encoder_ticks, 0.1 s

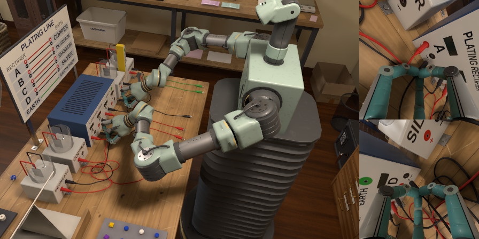R joints 75 31 -101 101 48 -79 -67, 630 -135 886, 71 0 -70, -70 0 -71, 2, tips 0 -7 130, 8 3 133, -10 3 133. L joints 66 27 -88 99 47 -88 -72, 630 99 885, 71 0 -70, 70 0 71, 1, tips 0 6 130, 9 -4 133, -9 -4 133. Torso joints 406. Base. Camera 194 903 1829, 11 -71 -69, -98 -20 6
2900,2404,893,3200,2588,1145,1286,2,0,-7,130,8,3,133,-10,3,133,2795,2354,1045,3175,2586,1049,1224,1,0,6,130,9,-4,133,-9,-4,133,406,0,0,2048

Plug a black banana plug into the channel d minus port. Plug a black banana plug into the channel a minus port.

2901,2404,894,3198,2588,1148,1285,0,0,-4,128,-2,-2,126,0,0,126,2796,2354,1046,3172,2585,1054,1220,0,0,3,129,0,0,126,0,0,126,406,0,0,2048
